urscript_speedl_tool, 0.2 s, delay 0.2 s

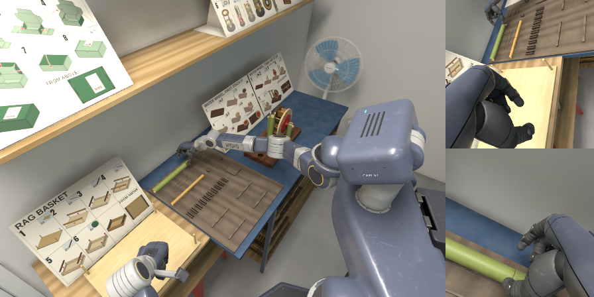R -226 925 932, -31 95 -8, -78 -20 60, 28, tips 15 17 124, 15 77 126, 7 43 74, -10 40 66, -21 39 60. L -189 755 315, 0 100 0, -1 0 -100, 15, tips 15 -26 124, 15 -68 125, 6 -43 75, -10 -40 67, -21 -39 60. Base. Camera 990, -2 67 74, 100 2 0

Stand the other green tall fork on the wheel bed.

speedl(in_tool([-0.008, -0.003, 0.024, 0.00, 0.00, 0.00]), a=5) # right
rq_move(180) # right
set_thumb([0.000, 0.000, 0.000]) # right
set_index([0.000, 0.000, 0.000]) # right
set_middle([0.000, 0.000, 0.000]) # right
set_ring([0.000, 0.000, 0.000]) # right
set_little([0.000, 0.000, 0.000]) # right
speedl(in_tool([0.000, 0.000, 0.000, 0.00, 0.00, 0.00]), a=5) # left
rq_move(216) # left
set_thumb([0.000, 0.000, 0.000]) # left
set_index([0.000, 0.000, 0.000]) # left
set_middle([0.000, 0.000, 0.000]) # left
set_ring([0.000, 0.000, 0.000]) # left
set_little([0.000, 0.000, 0.000]) # left
set_base([0.000, 0.000, 0.00])
